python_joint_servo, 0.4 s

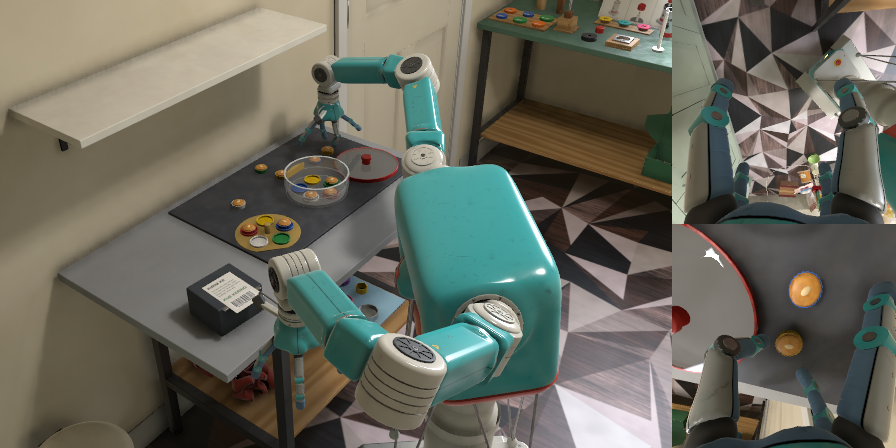R joints 88 120 -105 71 115 -78 32, 253 -765 53, -2 0 -100, 38 -93 0, 45, tips 0 -29 123, 96 0 108, 0 29 123, -96 0 108. L joints 124 77 -94 126 -62 81 -21, 371 227 146, 1 0 -100, 0 -100 0, 126, tips 0 73 123, 73 0 123, 0 -73 123, -73 0 123. Torso joints 258. Base. Camera 369 1126 1081, -6 -82 -57, -100 7 0
right.servo_j([1.535, 2.088, -1.841, 1.238, 2.003, -1.355, 0.555])
right.gripper.move(0.045)
right.move_thumb(0.000, -0.029, 0.123)
right.move_index(0.096, 0.000, 0.108)
right.move_middle(0.000, 0.029, 0.123)
right.move_ring(-0.096, 0.000, 0.108)
left.servo_j([2.158, 1.341, -1.637, 2.193, -1.089, 1.416, -0.360])
left.gripper.move(0.126)
left.move_thumb(0.000, 0.073, 0.123)
left.move_index(0.073, 0.000, 0.123)
left.move_middle(0.000, -0.073, 0.123)
left.move_ring(-0.073, 0.000, 0.123)
torso.move(0.258)
base.move(0.000, 0.000, 0.000)

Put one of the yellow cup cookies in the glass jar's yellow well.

right.servo_j([1.502, 2.046, -1.902, 1.226, 2.055, -1.269, 0.542])
right.gripper.move(0.041)
right.move_thumb(0.000, -0.026, 0.123)
right.move_index(0.096, 0.000, 0.109)
right.move_middle(0.000, 0.025, 0.123)
right.move_ring(-0.096, 0.000, 0.109)
